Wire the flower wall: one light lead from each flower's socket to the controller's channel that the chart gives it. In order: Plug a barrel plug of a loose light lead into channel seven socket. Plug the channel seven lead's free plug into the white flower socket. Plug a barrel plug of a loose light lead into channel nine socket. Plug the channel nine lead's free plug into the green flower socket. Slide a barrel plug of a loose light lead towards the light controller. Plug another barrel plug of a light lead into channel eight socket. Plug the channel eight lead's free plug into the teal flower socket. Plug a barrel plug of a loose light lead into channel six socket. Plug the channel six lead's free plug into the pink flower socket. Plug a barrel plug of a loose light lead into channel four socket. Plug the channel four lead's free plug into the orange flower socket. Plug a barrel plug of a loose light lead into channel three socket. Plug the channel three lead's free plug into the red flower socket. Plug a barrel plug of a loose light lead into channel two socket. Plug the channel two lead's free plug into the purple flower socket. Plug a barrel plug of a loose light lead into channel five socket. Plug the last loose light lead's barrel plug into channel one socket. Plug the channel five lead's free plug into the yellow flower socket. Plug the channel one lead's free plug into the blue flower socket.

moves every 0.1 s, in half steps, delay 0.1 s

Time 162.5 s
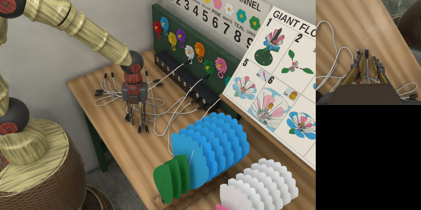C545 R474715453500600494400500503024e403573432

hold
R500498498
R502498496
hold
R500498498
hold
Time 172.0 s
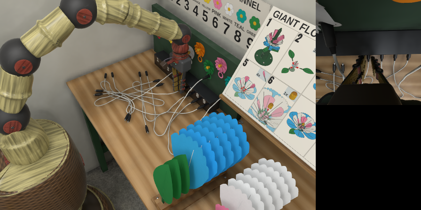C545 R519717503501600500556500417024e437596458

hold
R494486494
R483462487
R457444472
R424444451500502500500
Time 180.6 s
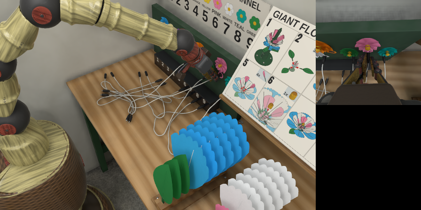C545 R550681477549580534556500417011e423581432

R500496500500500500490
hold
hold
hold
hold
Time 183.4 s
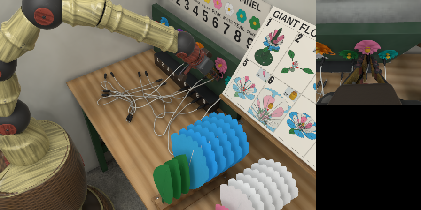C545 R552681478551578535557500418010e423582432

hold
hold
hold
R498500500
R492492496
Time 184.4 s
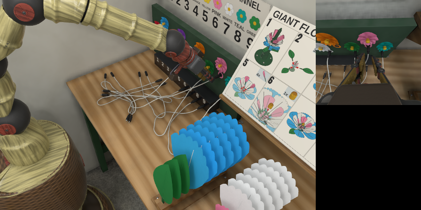C545 R538675469551578535557500418023e409575427

R385512469494502510500
R390528505489504516500
R400540544485506523500
R413548572483506527500
R424550587483506529500
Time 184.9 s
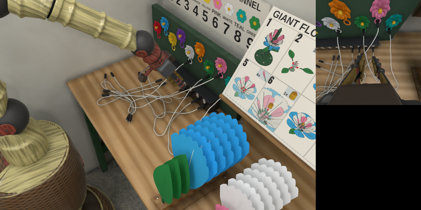C545 R512682473542587526553500415023e396570428

R428552591483508529500
R430548591483508527500
R428548591485506527500
R430548591487506527500
R436550593487508529500
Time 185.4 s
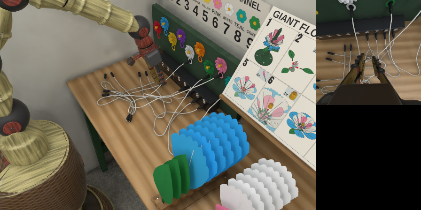C545 R494696496521597510548499412023e404573441

R456552594489506528500
R492556592491504522500
R525554579495504516500
R544550558
R541542534
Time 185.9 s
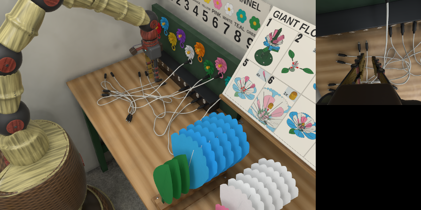C545 R493710517504600501544499410023e420585460

R524530511
R508518500
R500508496
R500502498
hold
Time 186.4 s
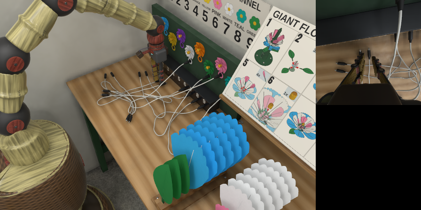C545 R496715519505600502544500410023e423589462

hold
R504510496500498500500
R506524494
R504532494
R502524496
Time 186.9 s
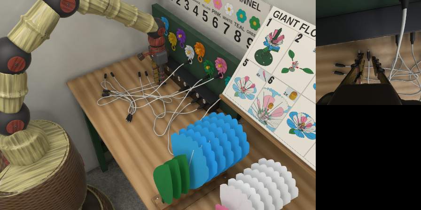C545 R497720519504600502545500411023e425591463

R498514498
R498508498
hold
R498506496
hold
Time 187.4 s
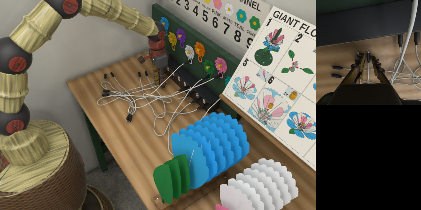C545 R498721519505600503545500411023e426592464

R498506496500500500477
hold
R498504496
hold
hold
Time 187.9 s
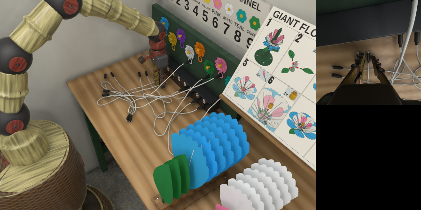C545 R498721519504600503545501411021e426592464

hold
hold
hold
hold
hold
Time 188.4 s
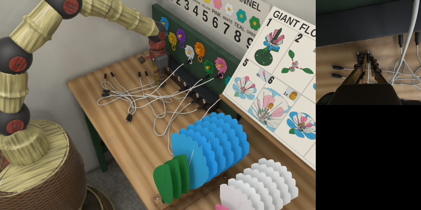C545 R498722519504600503545501410010e426592464

hold
hold
R500494494500498498500
R504486492500496498500
R510478494500490498500
R514474499500484498500
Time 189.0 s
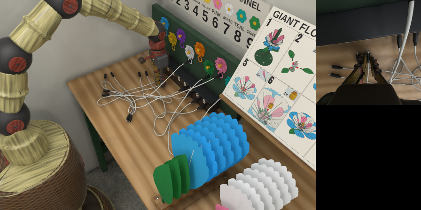C545 R499720518505600503547500412010e426591463

R512480501500484500500
R508488498500490500500
R504494498
hold
hold
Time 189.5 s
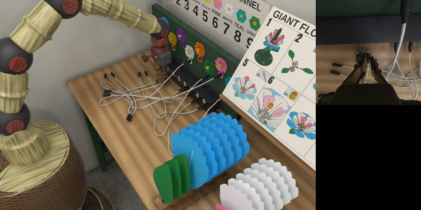C545 R501718518505600503554500416010e426591463

hold
R500496498
hold
hold
hold
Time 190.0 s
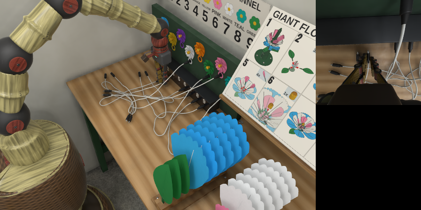C545 R501718518505600503554500416010e426591463

hold
hold
R510496504500498500500
R520496511
R522496511
R516498509
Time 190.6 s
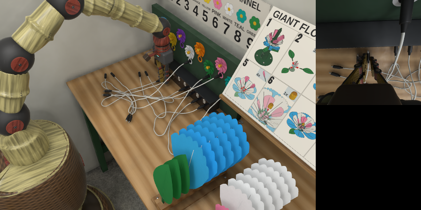C545 R504718520505600503555500416010e428593464

R514494507
R512494507
R514496507
R516496507
R518496509502500498500
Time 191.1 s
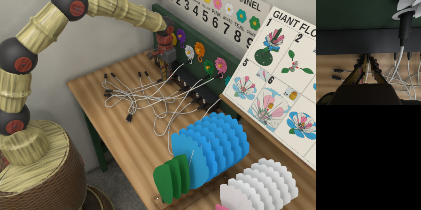C545 R506718522504600503555500416010e431595466

R518498509
R518498509
R512498505
R502494498
R494494494
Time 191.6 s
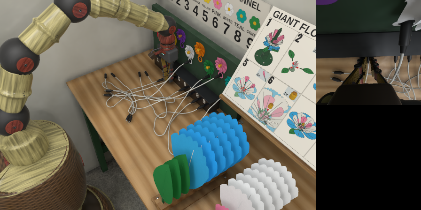C545 R508718523504600503555500416010e432596466

hold
R494494494
hold
hold
R498494496
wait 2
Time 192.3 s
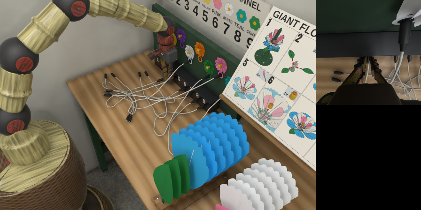C545 R508718523506600504555500416010e431595465

hold
R496496496500500500514
hold
hold
hold
R500496498
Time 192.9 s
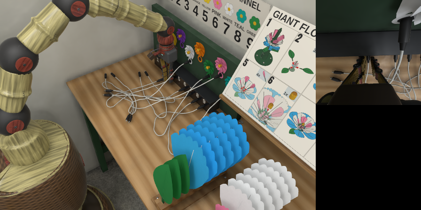C545 R507718523506600504555500416021e430595465

hold
R496488496
R484468489
R463450476
R434444457
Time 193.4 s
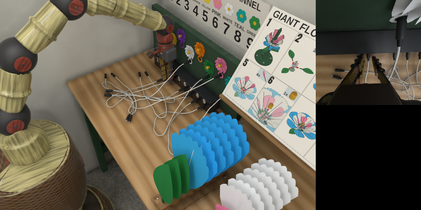C545 R504713521506600504555500416024e427591463

R420454461500504502500
R440470501498512502500
R472496545498518502500
R501528560498516502500
R512542545500512502500
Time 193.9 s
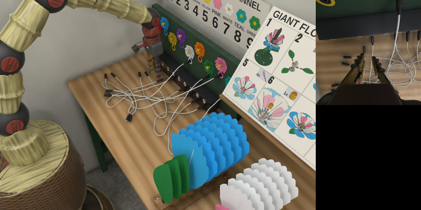C545 R493709524506600502547499412024e420587463

R509534520
R502518504502502500500
hold
R498500496
hold
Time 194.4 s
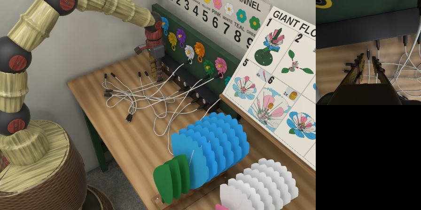C545 R494715526505600502544500410024e423590466

hold
R500510498500498500500
R498524496500496500500
R498530496500496500500
R500524498
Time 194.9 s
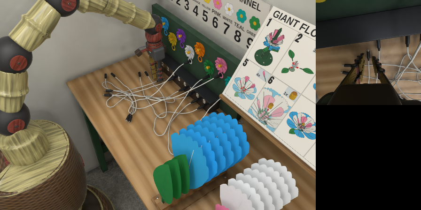C545 R494719526505600502546500411024e424592467

R500514498
R498508498
R498502498
hold
R498504496500500500476
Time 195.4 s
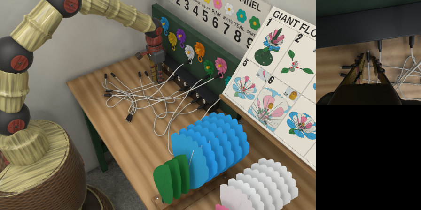C545 R494721526505600503546500411024e425593467

hold
R498502496
hold
hold
hold
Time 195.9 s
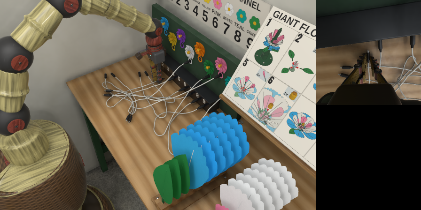C545 R494722527505600503546500411011e425593467

hold
hold
hold
hold
R498478496
R494454494
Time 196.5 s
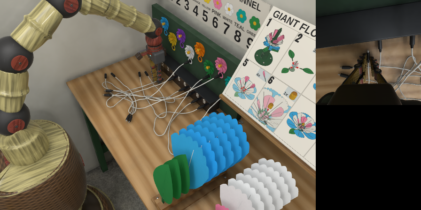C545 R494721526505600502546500411010e425593467

R473428481
R451418464
R455418440502498494500
R479424423504496490500
R516430415509494486500
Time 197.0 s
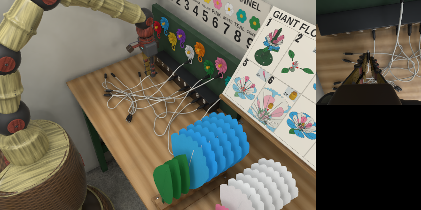C545 R487703516509599505547500412010e411579455

R546432418511492484500
R561434423511492482500
R567436427509492480500
R575440439509492480500
R586446454509492480500
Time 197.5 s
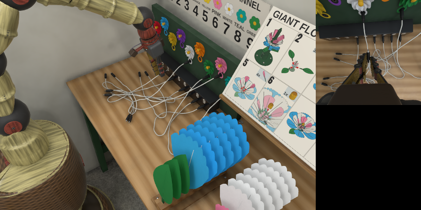C545 R502687497523596516554501416010e405572440

R597460484507496486500
R602474510504498490500
R589490530
R569496533
R543496524
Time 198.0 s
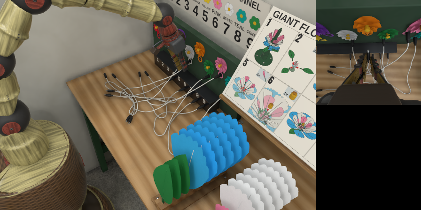C545 R524682500529594519556500417010e417577443

R523496515
hold
R502496500
hold
hold
hold
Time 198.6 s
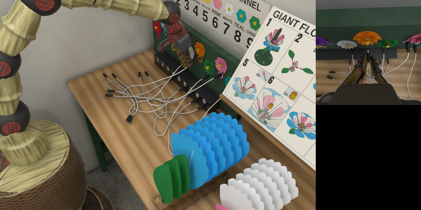C545 R528682502530593520555500417010e419579445

hold
hold
hold
hold
hold
hold
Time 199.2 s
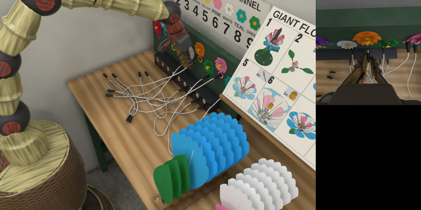C545 R528682502530593520555500417010e419579445

hold
hold
R510496506500500500506
R519496513
R521498515
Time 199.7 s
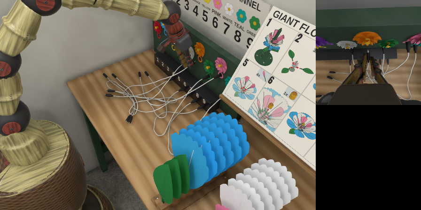C545 R529682503530593520555500417010e421580446

R518498509
R512496507502500498500
R510494504502500496500
R506494502509500488500
R502492500513500481500
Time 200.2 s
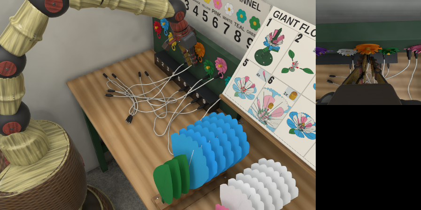C545 R533682506531593520555500417011e422581447

R500486498517500473500
R498484498517500473500
R498486498515500479500
R498490498511500484500
hold
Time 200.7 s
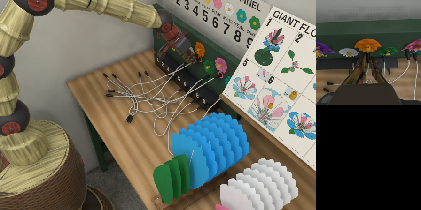C545 R533681505548582532555500417011e414577442

R500494498502500496500
hold
hold
hold
R502496500500500498490
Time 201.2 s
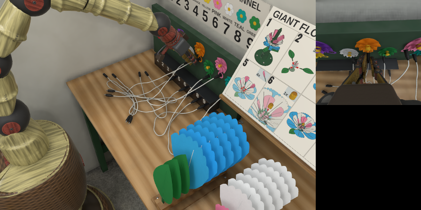C545 R533681505550580533555500417011e414577442

hold
hold
R502496500502500500500
hold
hold
